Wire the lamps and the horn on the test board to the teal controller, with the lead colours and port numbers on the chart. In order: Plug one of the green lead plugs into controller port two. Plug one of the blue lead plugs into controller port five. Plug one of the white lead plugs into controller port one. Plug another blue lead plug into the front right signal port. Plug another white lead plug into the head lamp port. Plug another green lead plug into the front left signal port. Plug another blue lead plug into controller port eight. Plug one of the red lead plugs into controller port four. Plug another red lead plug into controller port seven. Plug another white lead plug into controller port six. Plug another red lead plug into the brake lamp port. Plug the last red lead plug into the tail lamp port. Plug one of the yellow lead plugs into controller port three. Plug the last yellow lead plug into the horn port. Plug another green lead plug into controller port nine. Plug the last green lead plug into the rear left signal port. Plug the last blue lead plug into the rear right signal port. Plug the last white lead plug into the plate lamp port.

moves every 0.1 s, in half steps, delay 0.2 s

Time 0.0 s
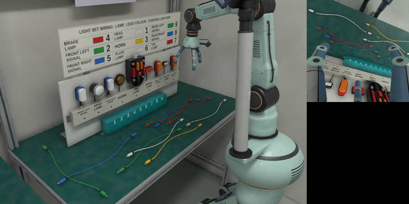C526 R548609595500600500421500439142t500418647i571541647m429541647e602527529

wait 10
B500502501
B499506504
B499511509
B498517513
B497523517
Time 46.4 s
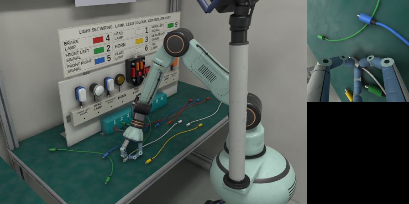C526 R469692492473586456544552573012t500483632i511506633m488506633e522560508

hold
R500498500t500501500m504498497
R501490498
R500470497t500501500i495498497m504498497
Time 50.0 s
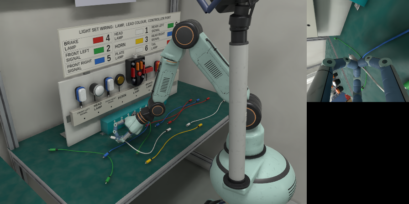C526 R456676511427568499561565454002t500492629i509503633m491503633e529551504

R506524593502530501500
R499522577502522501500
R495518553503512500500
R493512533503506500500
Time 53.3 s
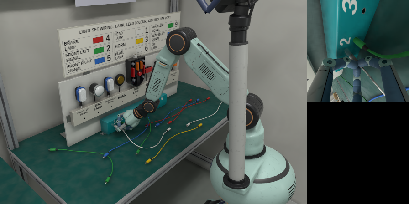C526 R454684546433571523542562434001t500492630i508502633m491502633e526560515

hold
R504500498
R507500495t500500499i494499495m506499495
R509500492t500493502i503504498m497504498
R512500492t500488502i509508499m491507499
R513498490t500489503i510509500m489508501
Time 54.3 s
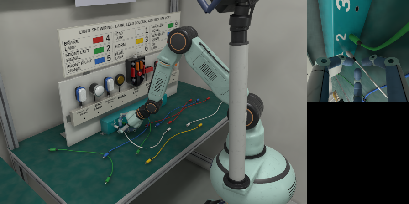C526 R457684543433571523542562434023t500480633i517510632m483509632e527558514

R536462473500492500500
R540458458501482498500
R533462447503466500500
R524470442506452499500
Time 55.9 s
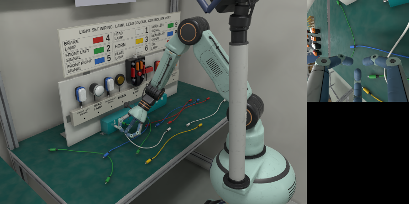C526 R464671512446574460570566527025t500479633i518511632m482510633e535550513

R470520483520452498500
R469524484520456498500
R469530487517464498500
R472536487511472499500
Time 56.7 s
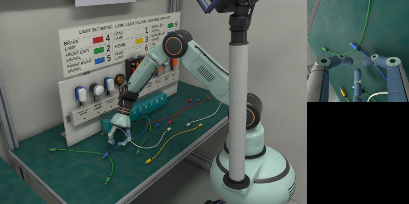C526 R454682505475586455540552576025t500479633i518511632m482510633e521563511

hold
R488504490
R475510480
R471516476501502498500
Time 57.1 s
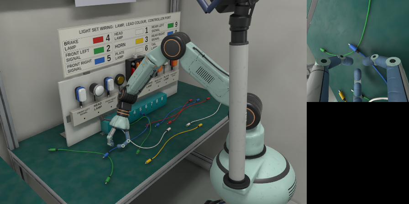C526 R453684504476586454540552576025t500479633i518511632m482510633e520564511

R471520476
R477522484
R488522490t500506500i496497500m505498500
R494516495
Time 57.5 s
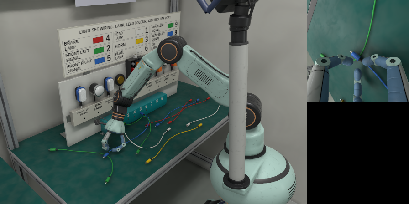C526 R447687499476586455541551576025t500479633i518511632m482510633e516568508

R498510499m505498500
R500506500t500504499i496498500m505497499
Rt500499500i496498500m505497500
Ri496498500m500499500
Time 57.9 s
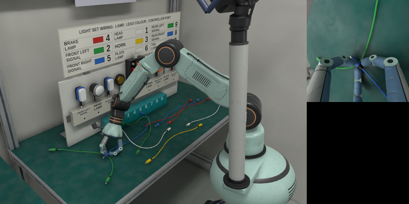C526 R445691498476586455541551576016t500485633i514508632m486508633e514571508

Ri496498500
R500504500i496498500
Ri500499500m501500499
Rt500503499i497498498m506498497
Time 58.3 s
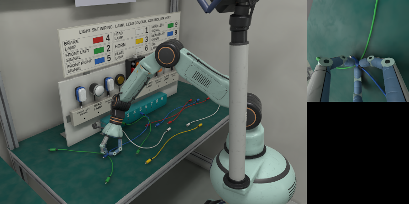C526 R445691498476586455541551576012t500484632i510506633m488507633e514571508

Rt500504498i497498497m506497496
R500498500m505497497
R500488500
R500470500t500501500i496498497
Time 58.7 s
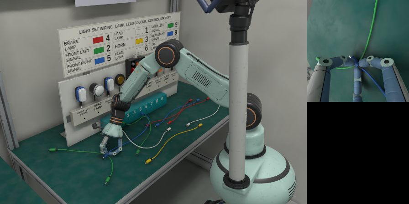C526 R445691498476586455541551576011t500485632i510506633m488507632e514571508

R501456498t500501500i495498498m505498498
R501468498t500502499i495498497m505498497
Ri494498496m506498496
Ri493497495m507498495
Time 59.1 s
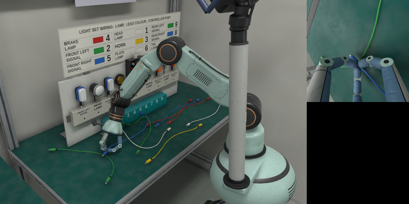C526 R445686498476586455541551576007t500487631i509504632m490505632e516567507

Rt500502499m508497495
Rt500502499i492497494m508497494
Rt500504499i491496494m509496494
R500498500
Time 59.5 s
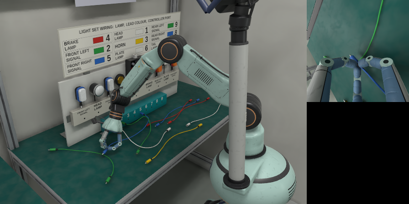C526 R445684498476586455541551576006t500488630i509504632m490504632e516566507

R504486501500502500500
R512472505499506502500i490497494m510497494
R522460511495520503500t500502500
R533456517487534503500
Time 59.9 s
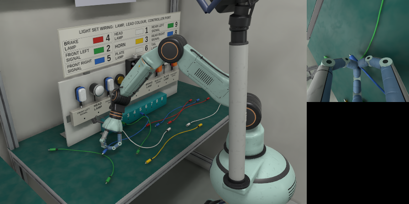C526 R445683498476586455541551575003t500491629i509503632m490503632e517565507

R536456522483544502500m510496494
R534460528483552502500
R533464530485556503500i489496493
R530466533486556501500t500503500
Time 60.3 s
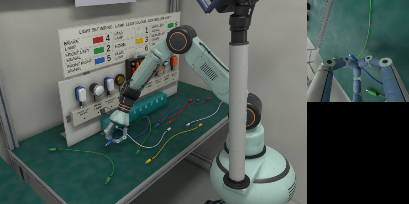C526 R451673502463582456556558559002t500492629i509503633m491503632e526556508

R526470534486558501500
R522474536486558501500
R520476542487558500500t500503499m511496492
R515476544489558501500
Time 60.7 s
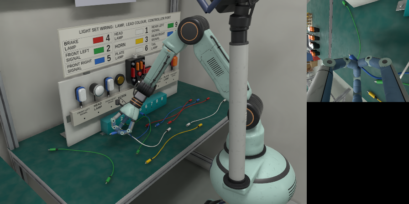C526 R457666509444576467573564524002t500492630i509503633m491503633e536546507

R512478549490558502500
R508480553489558501500
R503484559489558501500
R496486564487558503500
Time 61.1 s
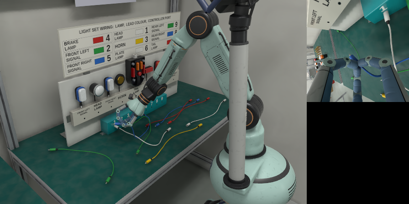C526 R461660520433573488574565484002t500492630i509503633m491504633e543541505

R490490572489556504500
R482494578489554504500
R473502574492540504500
R468506564496528505500
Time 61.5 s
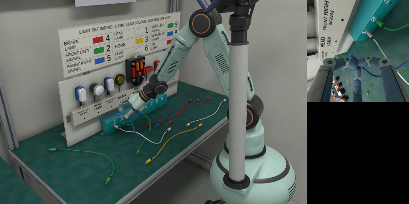C526 R460657535431572511558563448002t500492630i509503633m491504633e545540504

R472508547499516504500
R480508530
R490506515
R496500505502500501500
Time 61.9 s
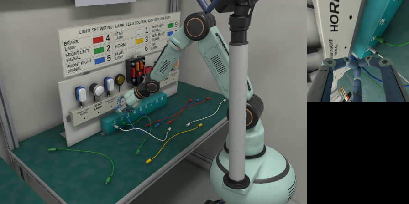C526 R454658549433570523542562434002t500492630i509503633m491504633e540544508

hold
hold
hold
hold
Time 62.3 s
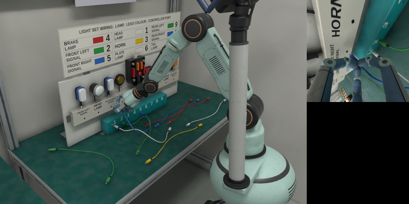C526 R453659550433570524542562434002t500492630i509503633m491504633e539545509

R496500502501502498500
R492500506504504498500
R489502507
R491500505501502498500
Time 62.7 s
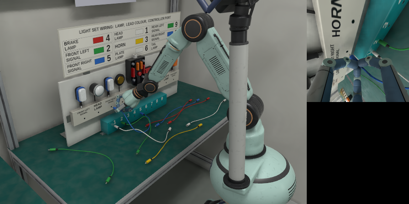C526 R453659551433570524541563434002t500492630i509503633m491504633e539545509

R492500506
R492500506
R491500508
R491498508
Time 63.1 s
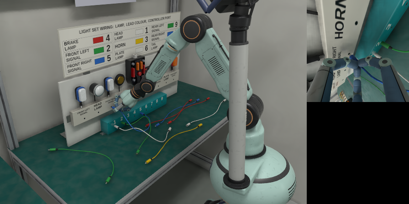C526 R451659552434570526541563434002t500492630i509503633m491504633e538546509

R490498510
R488500511
R487500513
R483500514t500502499i488494491
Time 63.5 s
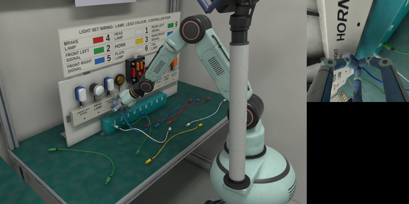C526 R449659553434571526541563434002t500493629i509504634m491504633e537547509

R480502515
R483502514i488494492
R499502502500500500500m512493493
hold
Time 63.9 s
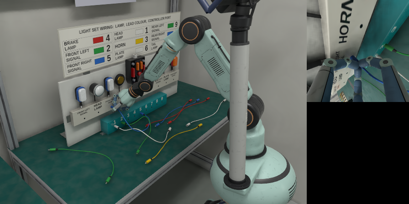C526 R448659554434571526541563434002t500494629i509505633m490506633e536548510

R497502503
hold
Rm512494492
hold
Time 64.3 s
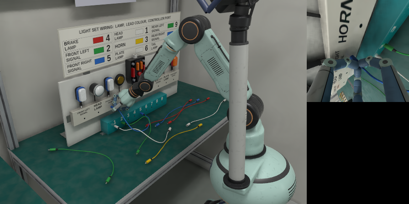C526 R448659554434571526541563434002t500494629i509504633m490505633e537547510

R497500503
R501500498
R505500497
R505500497499500502500
Ri488495491
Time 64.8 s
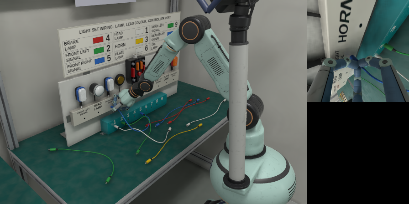C526 R449659554434571526541563434002t500493630i509503634m491504634e537547510

hold
hold
R507500495t500502499i490496492m510496492
R509500492t500496501i497501496m503501496
R512498489t500490502i506506498m495506498
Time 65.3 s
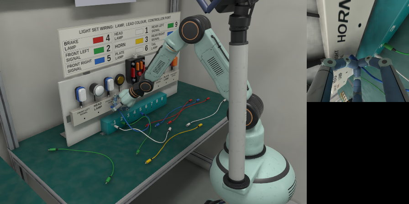C526 R449659554434570526541563434001t500492630i509503634m491503634e537547510

R513498490t500488502i509508499m491508499
R513496490i511509501m490507501
R515494489i506504501m494503501
R520486485
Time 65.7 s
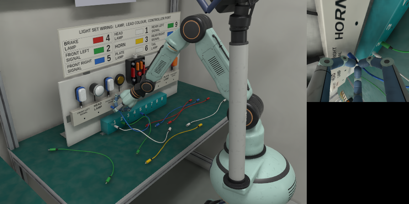C526 R451659552434570526541563434013t500484632i512506632m488507631e538546509

R527474483
R545464480498500499500
R563460480495504496500
R578480484485518490500
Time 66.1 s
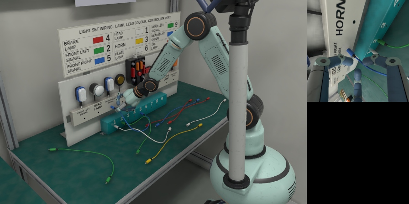C526 R455656549434570526541563434025t500480632i518510633m482510632e542542506

R585506488476534482500
R581522490471542479500
R572530492474546478500
R569534495478548477500
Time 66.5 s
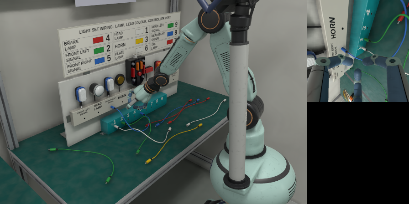C526 R472652545442577527535553423025t500480632i518510633m482510632e554535500

R566536495482548475500
R562536497488548474500
R554534498494544476500
R548534498501538480500
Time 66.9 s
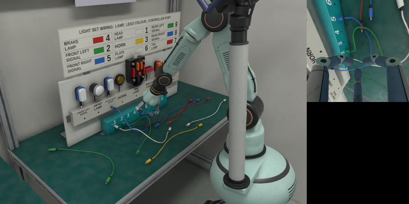C526 R488659544466590528511534407025t500480632i518510633m482510632e555534499

R547534500508534481500
R546534501512532482500
R544536500516530484500
R543540502519526487500
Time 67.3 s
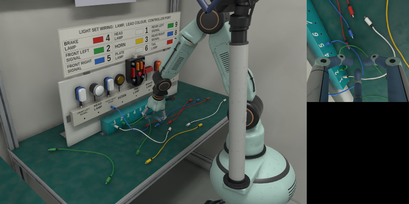C526 R500666544490593535488534407025t500480632i518510633m482510632e550536500

R541542503517522488500
R537546505515518489500
R533548507509512489500
R523542506505508491500
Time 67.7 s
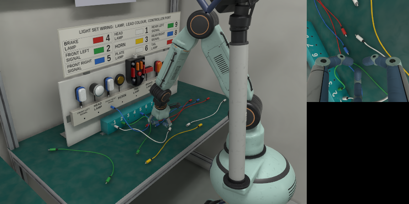C526 R510675545507588546475547415025t500480632i518510633m482510632e541541502

R512528505499504494500
R503516503500502497500
hold
R500500500
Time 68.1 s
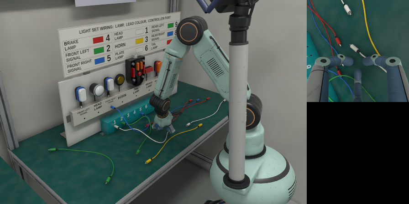C526 R516683546516586549473552419025t500480632i518510633m482510632e533548505

hold
R502500501
R508504512
R518508522
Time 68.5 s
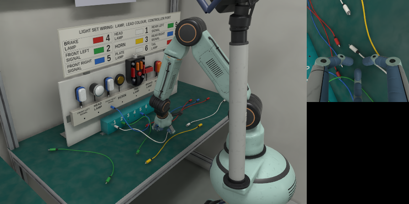C526 R516684546517585549472552419025t500480632i518510633m482510632e533549505

R523516529498500499500
R521522528
R515524520
R511522512t500505500i496497500m504498500
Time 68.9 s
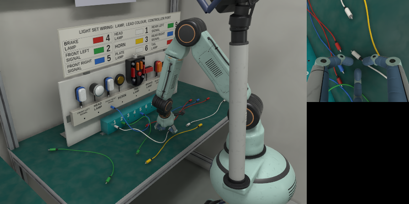C526 R520687551517586549473552419025t500480632i518510633m482510632e533550509

R506518505
R502512501t500505500i496498500m504498500
Rt500504500i495498500m504498500
R500502500t500499500i495498500m504498500
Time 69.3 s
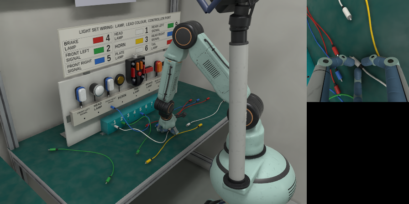C526 R522691554517586549473552419017t500484632i515508633m485508632e531553512

Ri496497500m504498500
Ri496497500m500499500
R500502500i499500499m501500499
R500502500t500503499i496499497m504498497
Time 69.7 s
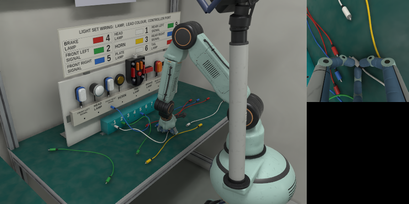C526 R522691554517586549473552419012t500483632i511506633m488507633e531554513

Ri496498496m505498497
hold
R500496500
R500488500
